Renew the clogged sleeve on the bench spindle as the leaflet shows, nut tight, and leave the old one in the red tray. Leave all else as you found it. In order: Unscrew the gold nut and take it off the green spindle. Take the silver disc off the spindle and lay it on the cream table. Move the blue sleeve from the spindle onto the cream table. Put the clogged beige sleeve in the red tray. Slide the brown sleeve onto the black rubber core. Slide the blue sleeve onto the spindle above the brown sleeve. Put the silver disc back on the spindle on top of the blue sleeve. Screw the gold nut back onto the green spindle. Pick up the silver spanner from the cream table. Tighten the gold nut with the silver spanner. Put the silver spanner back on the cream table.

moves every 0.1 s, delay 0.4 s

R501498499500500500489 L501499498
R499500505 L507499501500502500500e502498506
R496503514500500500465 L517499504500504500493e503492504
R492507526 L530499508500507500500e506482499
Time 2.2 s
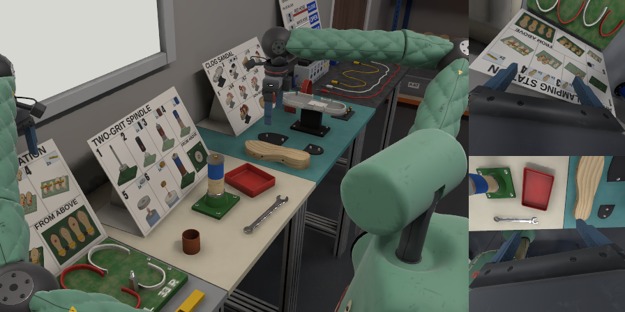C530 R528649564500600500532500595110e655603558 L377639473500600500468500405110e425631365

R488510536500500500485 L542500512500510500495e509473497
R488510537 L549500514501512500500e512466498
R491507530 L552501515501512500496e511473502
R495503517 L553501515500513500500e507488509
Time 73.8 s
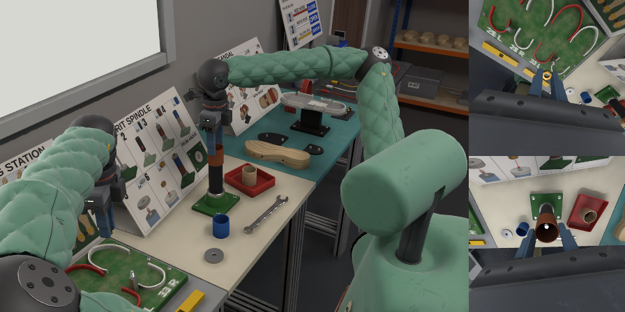C530 R486662533500600500532500595045e602615582 L436655435500600500508500600016e458579311

R501529498e494511505
R501528499e494512506
R501525499
R501520499
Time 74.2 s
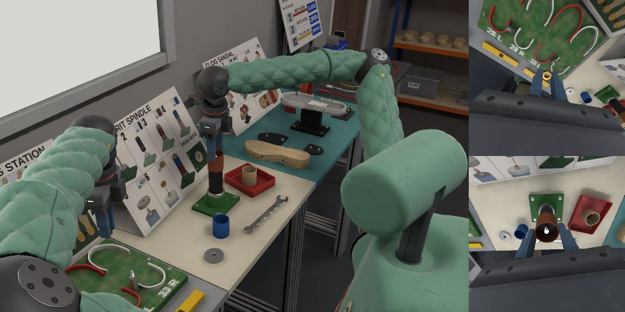C530 R486668533500600500532500595045e602617583 L436655435500600500508500600016e458579312

R501514499
R501508498
R501504498
hold
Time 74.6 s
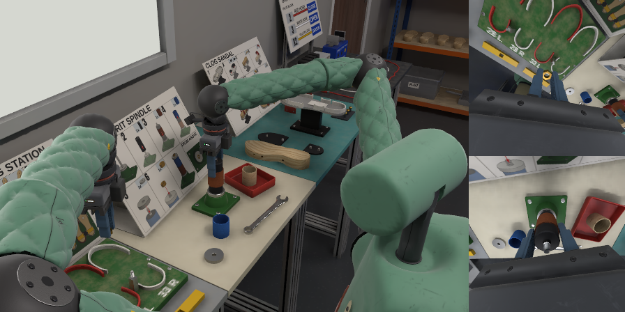C530 R486681533500600500532500595045e601622585 L436655435500600500508500600016e458579311

hold
R501500499500500500521
hold
hold
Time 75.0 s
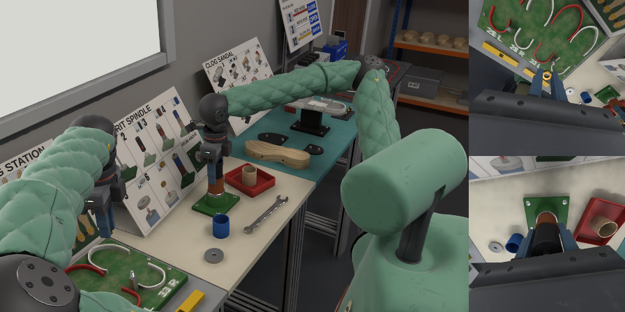C530 R486685533500600500532500595045e601623585 L436655435500600500508500600016e458579311

hold
hold
hold
R501488499
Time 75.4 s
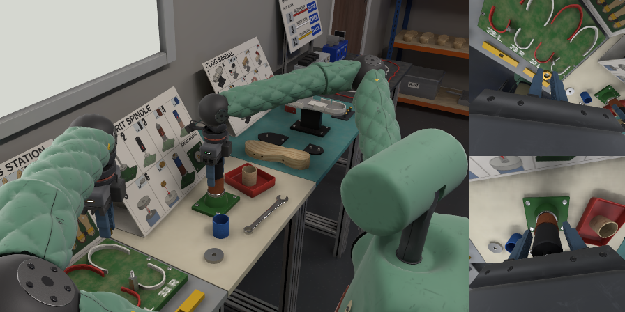C530 R486686533500600500532500595066e601623585 L436655435500600500508500600016e458579312

R500476499
R500463498e498489496
R501454497
R502453489
R504460478500500500504
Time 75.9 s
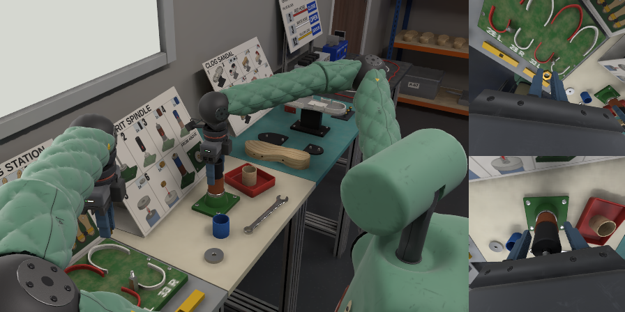C530 R486683533500600500532500595066e601623585 L436655435500600500508500600016e458579311

R505476463
R507492453e484479491
R507503449e480480491
R507511451e479480491
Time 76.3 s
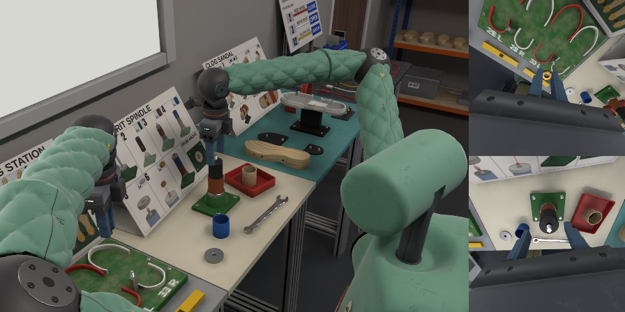C530 R487665530500600500532500595066e602616583 L436655435500600500508500600016e458579311

R506524458e478486494
R505536468e477495498
R503546482499500500503e479505502
R502547492e482510505
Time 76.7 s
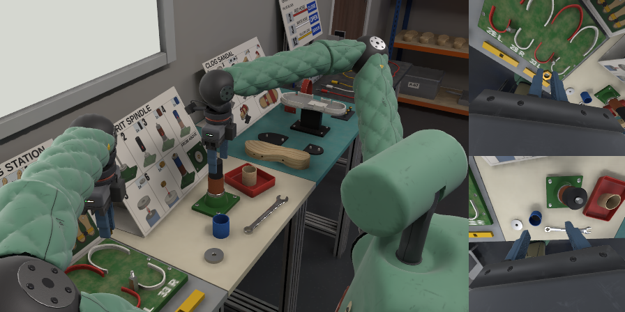C530 R490663511500600501532499595070e597607578 L436655435500600500508500600016e458579312

R501539497499500500495e485511506
R501525498
R501512498
hold
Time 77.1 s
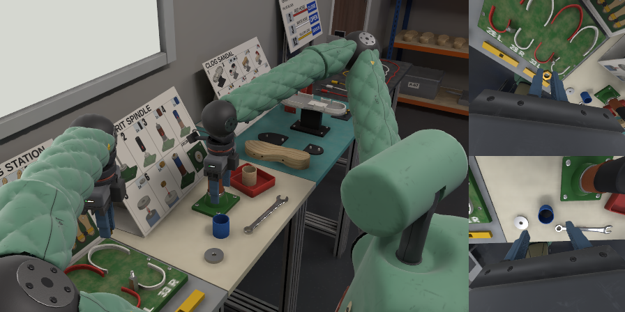C530 R491679500500600500532499595073e590603576 L436655435500600500508500600016e458579312

R501499499
hold
hold
hold
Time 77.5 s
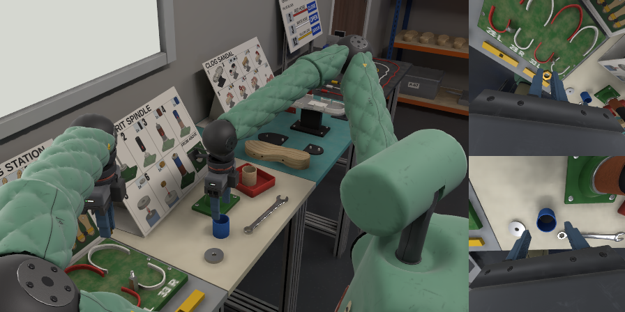C530 R491689500500600500532500595067e586606578 L436655435500600500508500600016e458579312

R500506499
R500515498501500500495
R500523499
R500525499500500500493
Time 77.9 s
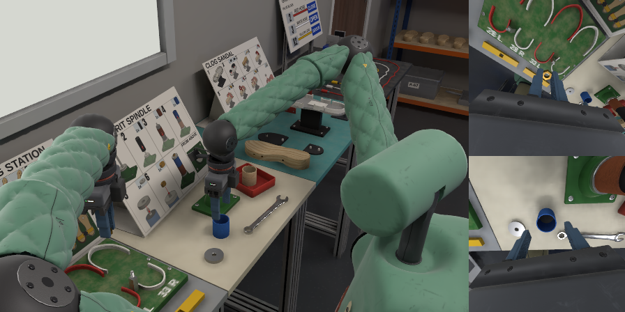C530 R491689500500600500532500595067e587607578 L436655435500600500508500600016e458579312

R500521499e488510504
R501513499
R501506499
hold
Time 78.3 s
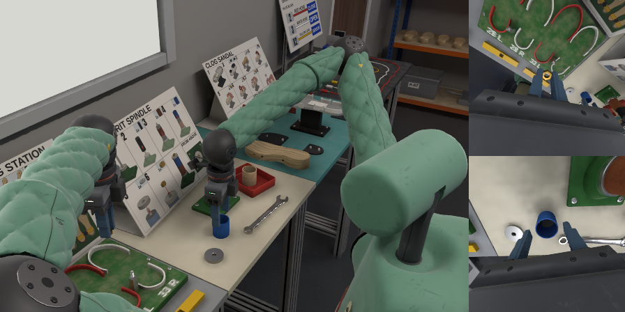C530 R491697500500600500532500595060e584607578 L436655435500600500508500600016e458579312

hold
R501498499500500500476
hold
hold
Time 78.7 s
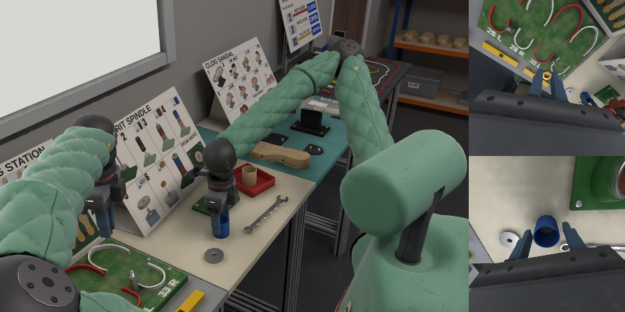C530 R491703500500600500532500595060e582610579 L436655435500600500508500600016e458579312

hold
hold
hold
hold
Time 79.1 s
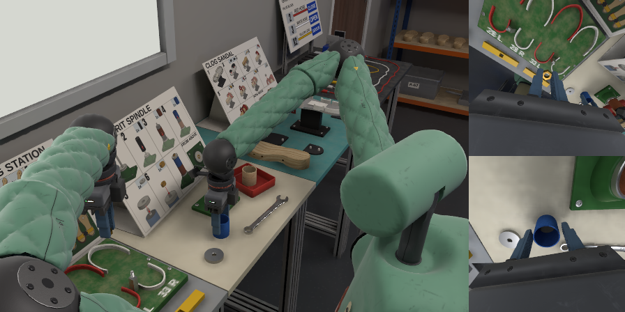C530 R491702500500600500532500595046e582610579 L436655435500600500508500600016e458579312

hold
R500488499
R500476499
R501462498
R501452498e510489495
R501446499e510488494
R500446500e509487494
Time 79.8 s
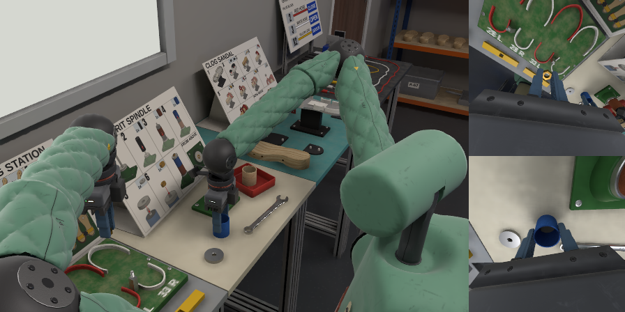C530 R491701500500600500532500595044e582609579 L436655435500600500508500600016e458579312

R499446503e508488493
R499448508e509491495
R498455521e511500500
R496466534e512509505
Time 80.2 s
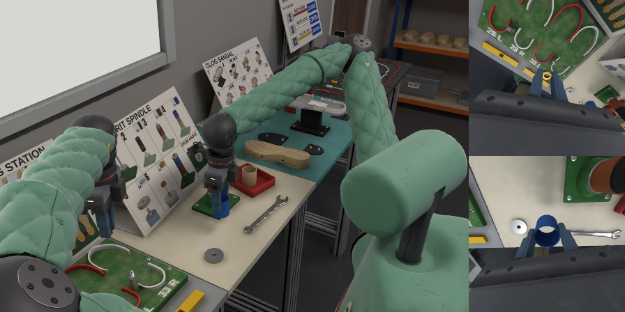C530 R491682500500600500532500595044e589605577 L436655435500600500508500600016e458579312

R495481545e511516508
R494492551501500500500e510520510
R494499550e508521511
R495504544
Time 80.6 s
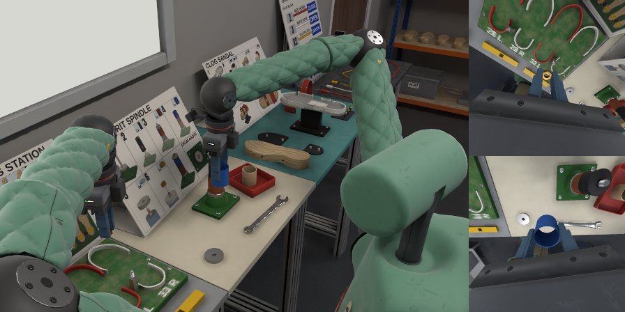C530 R490661505500600500532500595044e595602576 L436655435500600500508500600016e458579312

R497511526
R499516508
R500511500
hold
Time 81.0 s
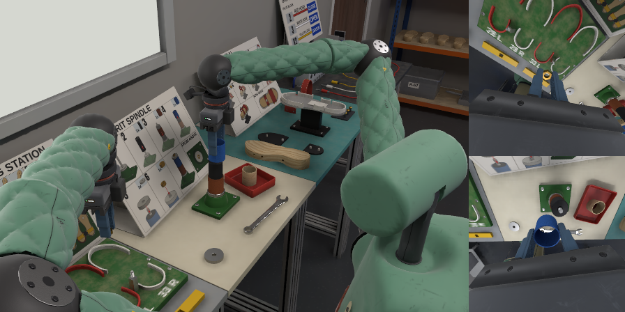C530 R487656526500600499532501595044e601611580 L436655435500600500508500600016e458579312

hold
hold
R501502499
R501506499
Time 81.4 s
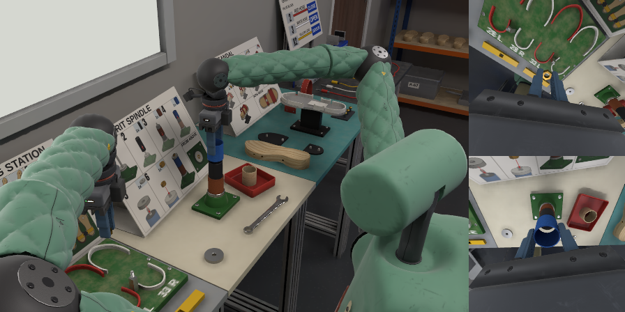C530 R486661533500600500532500595044e602615582 L436655435500600500508500600016e458579311

R501507498
R501506498
hold
hold
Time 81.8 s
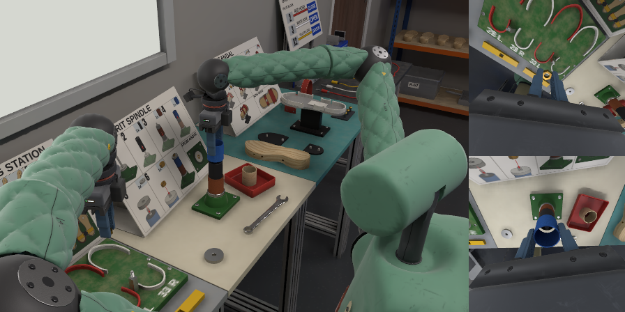C530 R486662533500600500532500595044e602615582 L436655435500600500508500600016e458579312

hold
R500507499
R500517499
R501521499e494510505
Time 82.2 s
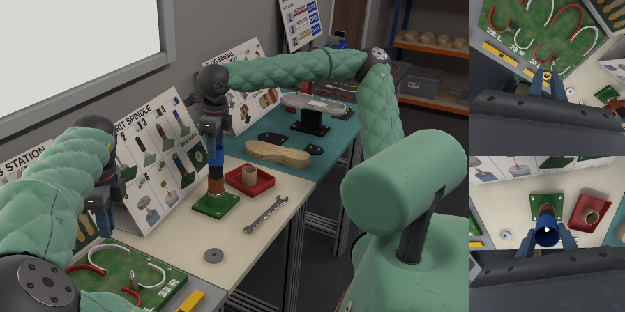C530 R487665533500600500532500595044e602616582 L436655435500600500508500600016e458579311

R501520499
R501516499
R501510498
hold
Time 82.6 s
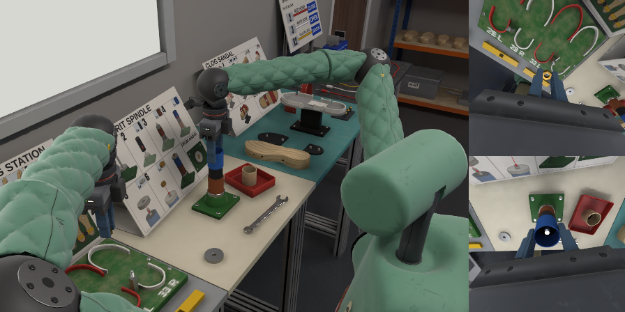C530 R486669533500600500532500595044e602617583 L436655435500600500508500600016e458579311

hold
hold
hold
R500500499500500500522
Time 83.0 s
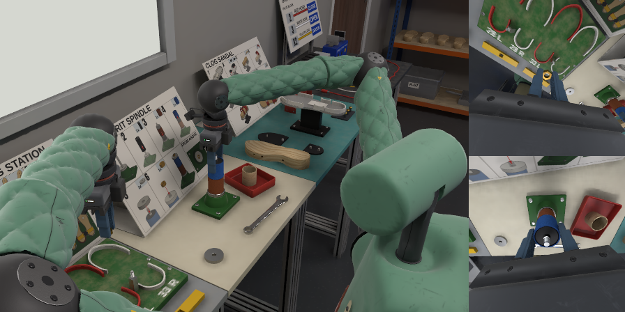C530 R486676533500600500532500595044e602621584 L436655435500600500508500600016e458579311

hold
hold
hold
hold
hold
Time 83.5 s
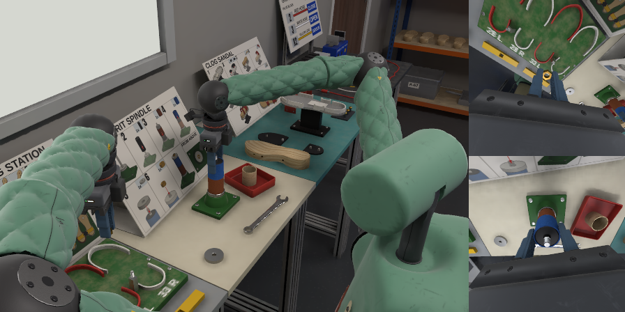C530 R486676533500600500532500595046e601620584 L436655435500600500508500600016e458579312

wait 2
R501488499
R501477498
R501465493
R501460485e493480492
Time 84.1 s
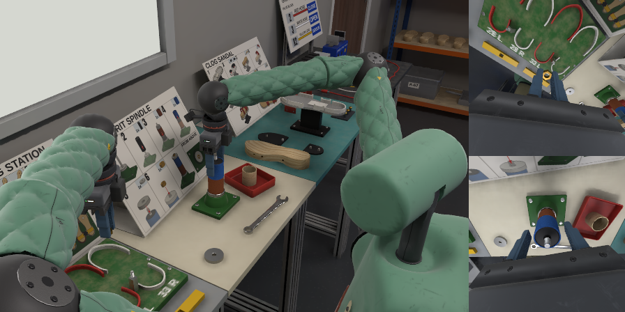C530 R486677533500600500532500595066e601621584 L436655435500600500508500600016e458579311

R501471469e486477490
R501489454e480474489
R500497446e476471487
R500498445500500500504e474471486
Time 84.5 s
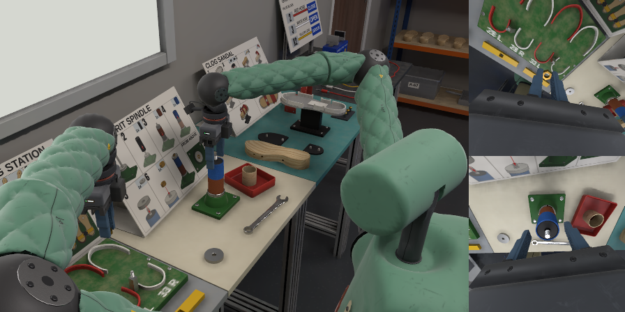C530 R486669532500600500532500595066e602617583 L436655435500600500508500600016e458579311

R501499446
R502500445
R502502445499500500497
R501506448e468475481
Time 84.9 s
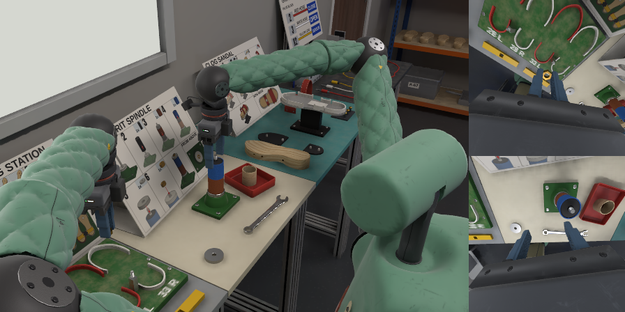C530 R487661515500600501532499595066e596606578 L436655435500600500508500600016e458579311

R500518453e465482484
R501531463e464489488
R501543476e466497494
R501549488e469505499
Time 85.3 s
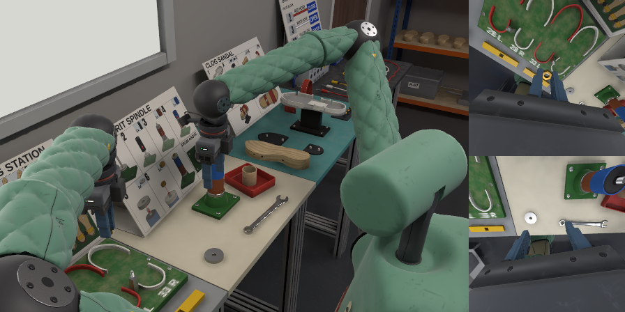C530 R487662493500600501532499595067e586592569 L436655435500600500508500600016e458579312

R501550495e472511502
R501548498e472512503
R501539499e476511503
R501526499e481508502
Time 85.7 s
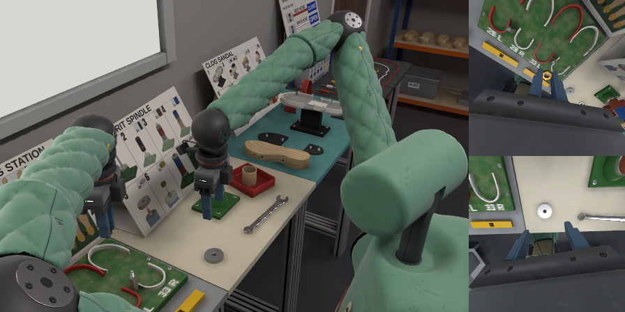C530 R487674477500600501532499595067e573586563 L436655435500600500508500600016e458579312

R501513499
hold
hold
hold
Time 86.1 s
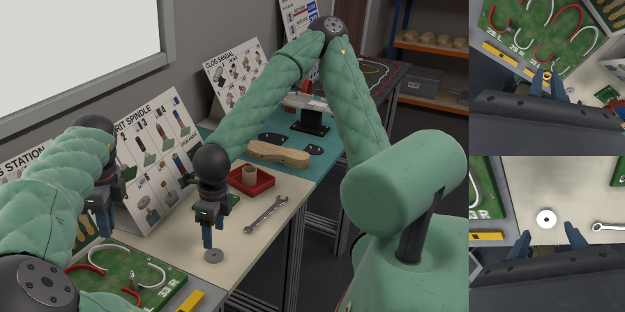C530 R487695476500600500532500595067e563590564 L436655435500600500508500600016e458579312

R502505498
R504511497500500500494
R504516497
R502518497500500500492
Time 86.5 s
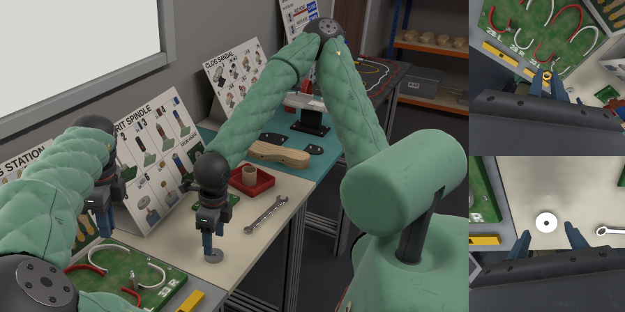C530 R488698476500600500532500595067e561591564 L436655435500600500508500600016e458579312

R501515498e485512504
R501510499e488516507
R501505499e492513506
R501501499
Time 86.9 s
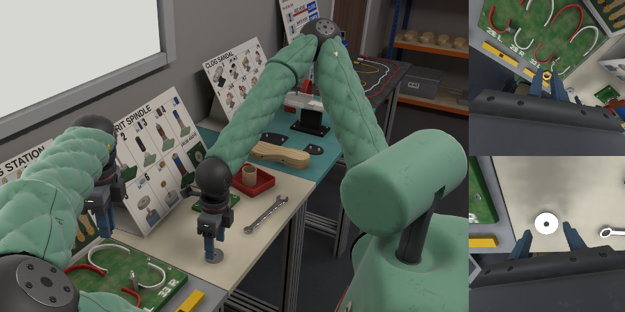C530 R489703476500600500532500595061e559591564 L436655435500600500508500600016e458579312

hold
R501498499501500500481
hold
hold
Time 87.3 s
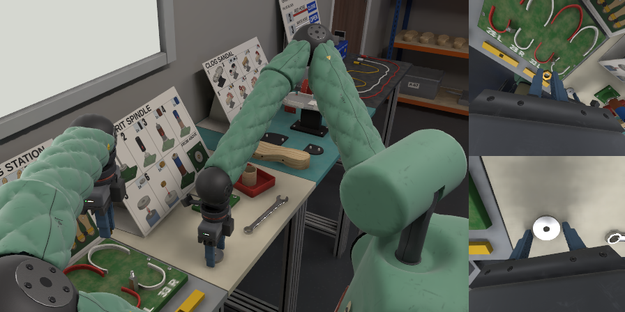C530 R489708476500600500532500595059e555595565 L436655435500600500508500600016e458579312

R500499499
hold
hold
R501499499500500501490
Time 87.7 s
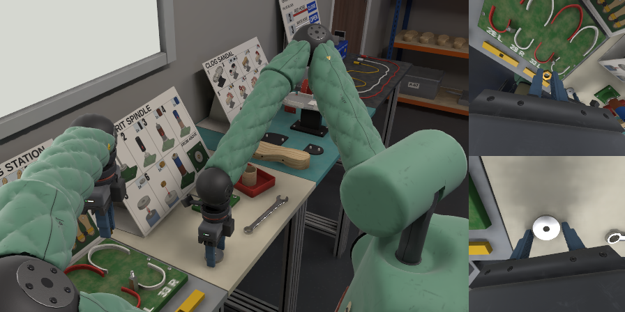C530 R489708476500600500532499595048e555595565 L436655435500600500508500600016e458579312

hold
R501499499500500500500
hold
R500497499
R500488499
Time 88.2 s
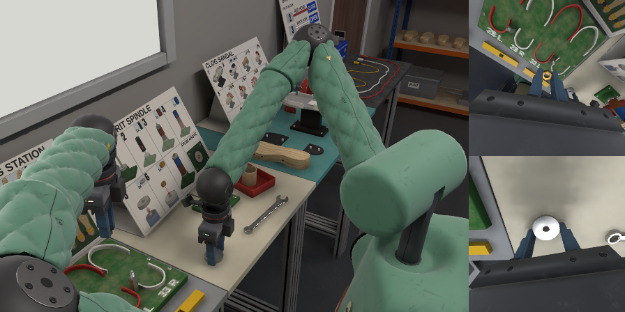C530 R489708476500600500532500595048e555595565 L436655435500600500508500600016e458579312

R501476498
R501460498e517493500
R501449499e521492500
R501444500e523491499
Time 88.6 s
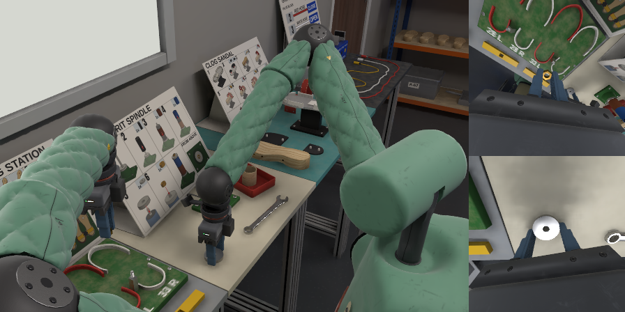C530 R489708476500600500532500595048e555595565 L436655435500600500508500600016e458579312

R500444501e521491498
R500446508e522496501
R499448518e525502506
R500459531
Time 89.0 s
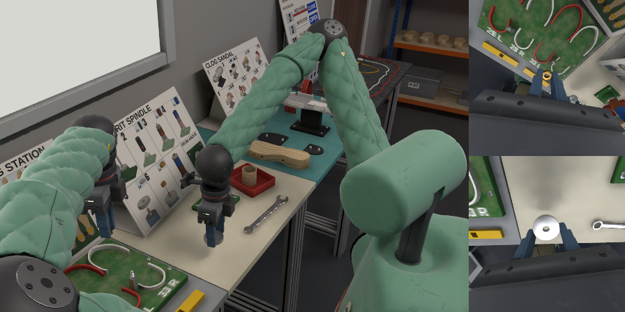C530 R489690476500600500532500595048e564592565 L436655435500600500508500600016e458579312

R500470541
R499482549
R499491553e522530520
R499497555e520533520
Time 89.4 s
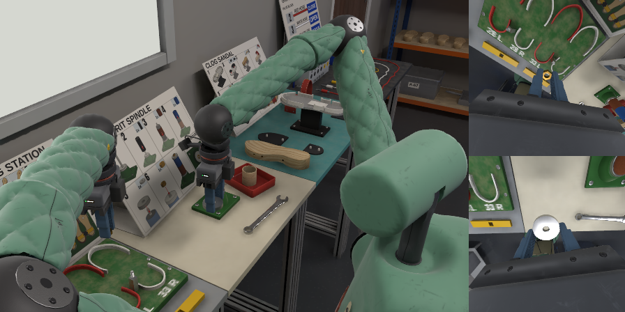C530 R489668482500600500532500595048e577590567 L436655435500600500508500600016e458579312

R499500554e518531517
R499499554e516529514
R499499552
R499500542
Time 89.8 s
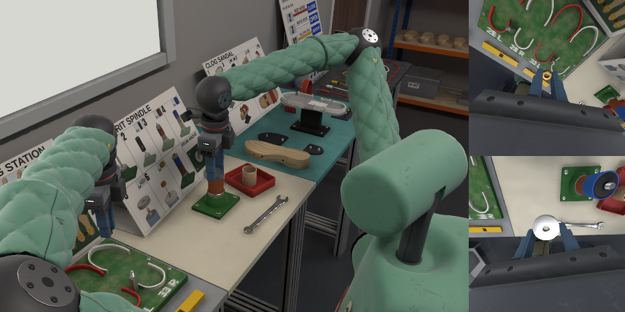C530 R488661503500600499532501595048e590600575 L436655435500600500508500600016e458579312

R500502530
R500501517
hold
hold
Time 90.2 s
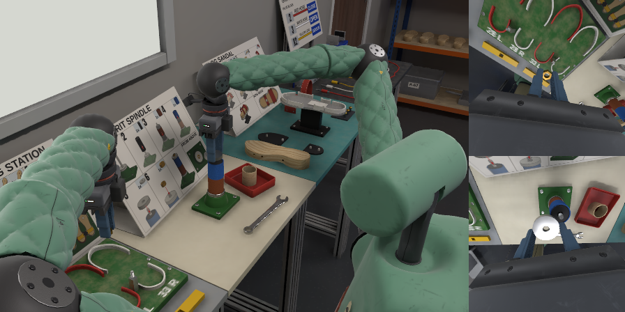C530 R487661526500600499532501595048e599613581 L436655435500600500508500600016e458579311

hold
R503502498
R505506498
R504508498
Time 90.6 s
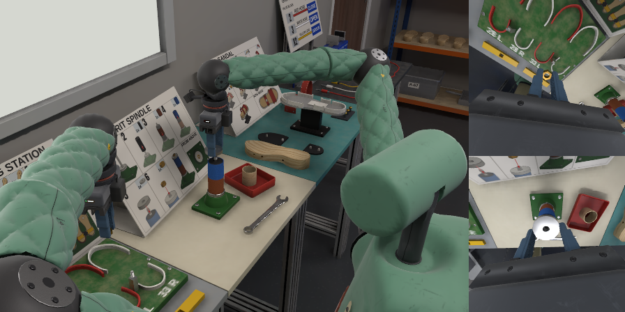C530 R487662533500600500532500595048e602617583 L436655435500600500508500600016e458579311

R502506498
R500503498
hold
hold
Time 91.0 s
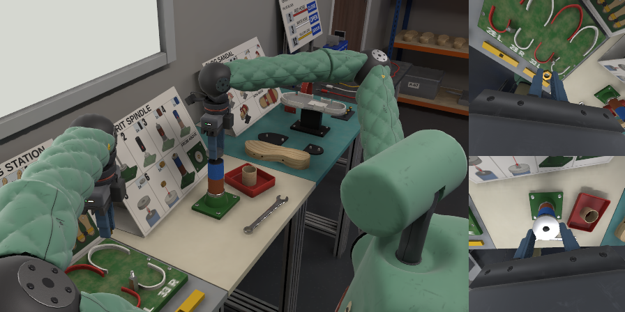C530 R488664533500600500532500595048e603618583 L436655435500600500508500600016e458579311

hold
R501501499
R501505499
R501507499
R501506499e495505503
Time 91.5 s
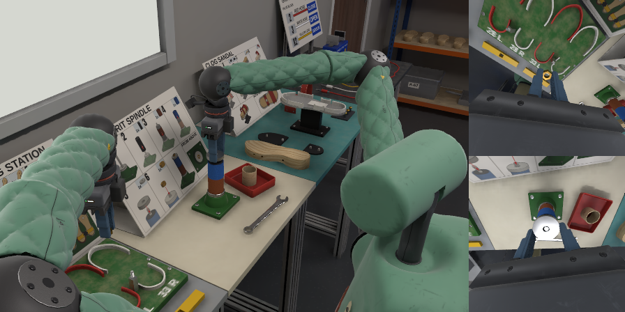C530 R488666532500600500532499595048e603619583 L436655435500600500508500600016e458579311

R501503498
hold
hold
hold
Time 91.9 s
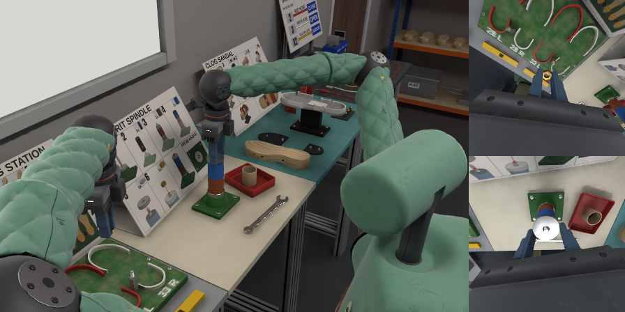C530 R488669532500600500532500595048e603620584 L436655435500600500508500600016e458579311

R500500498499500500518
hold
R501501498500500500500
hold
R501498499
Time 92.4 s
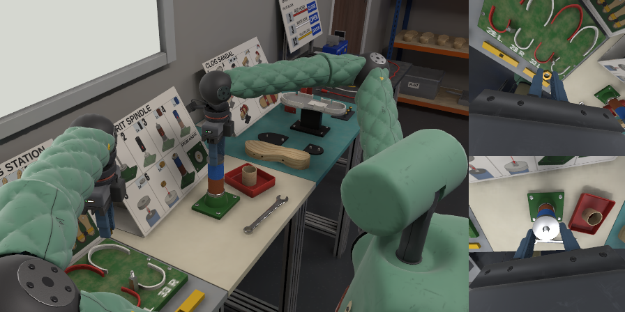C530 R488669532500600500532500595048e602621584 L436655435500600500508500600016e458579312

hold
hold
hold
R501489498 L505499507
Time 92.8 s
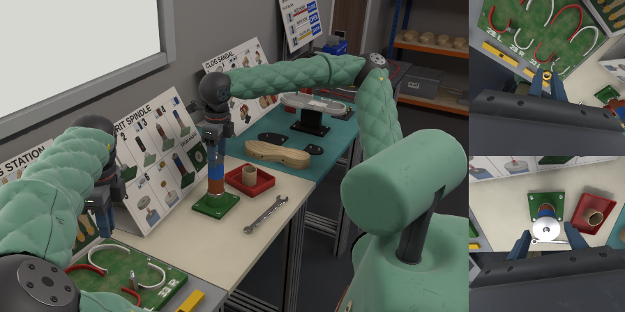C530 R488670532500600500532500595066e602621584 L436655435500600500508500600016e458579312

R501478499 L511500518
R503466502 L518500530
R507461508 L523500539e498492545
R516473521 L525500543500499500500e500492549
R525488534 L526500545501499500500e500494550
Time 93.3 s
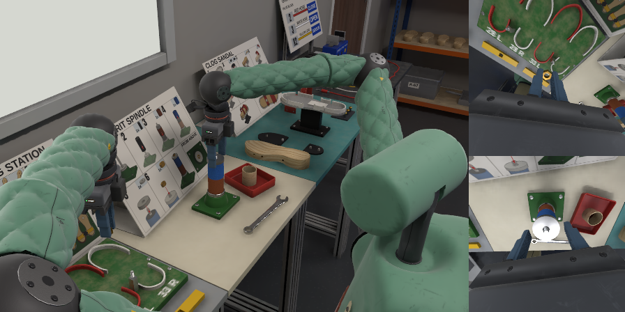C530 R488669532500600500532500595066e603621584 L437655436500600500508500600016e458579313

R529498540 L526501546e500497550
R529499540 L525501545e502498550
R528498539 L524501543501499500500e503499551
R529498539 L525500544e504500552
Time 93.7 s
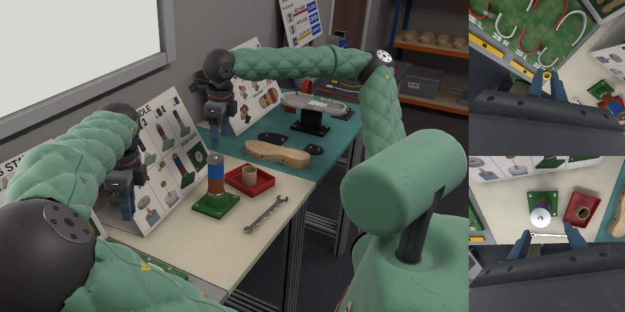C530 R491655537500600500532500595066e607620584 L445656452500600499507501600016e458575329

R529498539 L526501544e505502553
R528499538 L525501542500499500500e507504551
R520499527 L517500529e505504537
R511498513 L509499515
